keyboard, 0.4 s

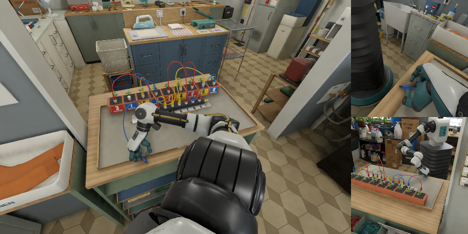R -138 622 341, 25 94 -25, -80 5 -60, 10, tips 18 29 107, 17 65 108, 7 43 74, -10 40 66, -22 39 59. Base. Head -64 45. Camera 644, 1 71 70, 100 -2 0

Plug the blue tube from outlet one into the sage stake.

> d3 f14 s2 e11 l1 x1
